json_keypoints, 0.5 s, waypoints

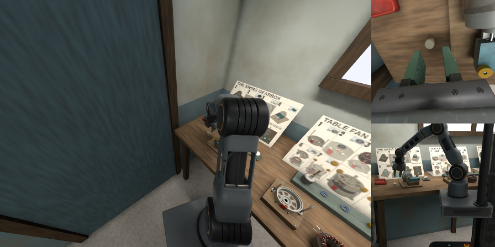R 509 -189 100, 21 -18 -96, -93 -34 -14, 32. Base. Camera 19 141 650, 70 -22 -68, -30 -95 0
{"arm": {"points": [483.7, -166.8, 215.2, 533.0, -179.8, 103.5, 484.5, -197.5, 96.3]}, "base": [0.0, 0.0, 0.000]}

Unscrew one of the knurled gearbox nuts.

{"arm": {"points": [453.3, -174.0, 241.2, 487.2, -200.2, 126.1, 444.6, -171.2, 118.8]}, "base": [0.7, 0.0, 0.000]}
